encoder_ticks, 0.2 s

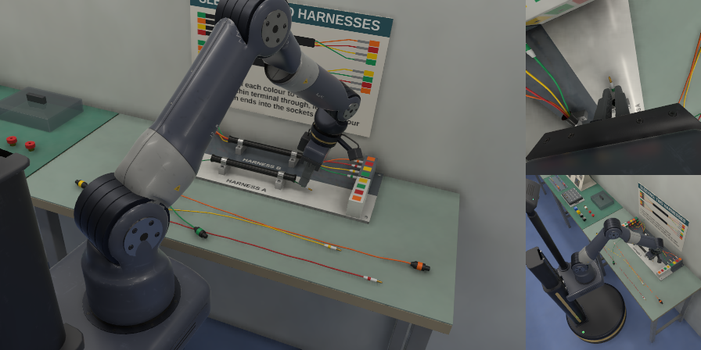R joints 20 50 74 14 63 -122, 547 -123 41, -2 24 -97, -100 -8 0, 9. Torso joints 456. Base. Camera -381 -429 691, 76 34 -55, 44 -89 6
2272,2613,2890,2209,2764,665,9,456,0,0,2048

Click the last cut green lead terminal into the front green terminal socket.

2273,2627,2892,2214,2749,658,10,456,0,0,2048
